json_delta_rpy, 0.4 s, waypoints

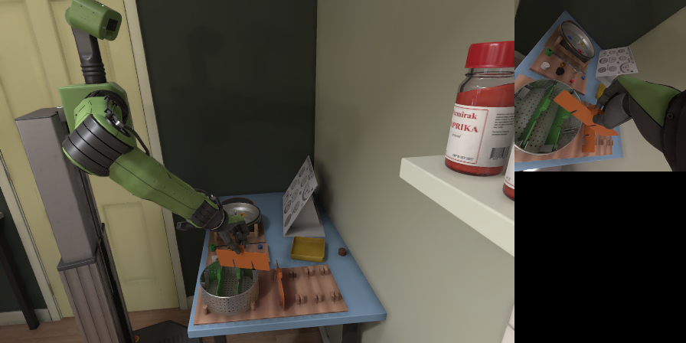R 380 -357 199, 27 -13 -95, 60 80 6, 7, tips 16 38 124, 22 60 124, 4 60 123, -10 40 66. Base. Camera 202 -1084 720, 30 89 -35, 94 -34 -5

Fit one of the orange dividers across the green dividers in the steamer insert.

{"arm": {"position": {"x": -41.4, "y": 11.0, "z": -21.1}, "rotation": {"roll": -1.3, "pitch": 8.5, "yaw": 16.8}, "grip": 0.00, "thumb": {"thumb_x": 0.8, "thumb_y": 18.7, "thumb_z": -7.1}, "index": {"index_x": -1.7, "index_y": -7.8, "index_z": -2.6}, "middle": {"middle_x": -0.5, "middle_y": -7.7, "middle_z": -3.4}, "ring": {"ring_x": 0.0, "ring_y": 0.0, "ring_z": 0.4}}, "base": {"forward": -0.1, "left": 0.0, "turn_left": 0.0}}
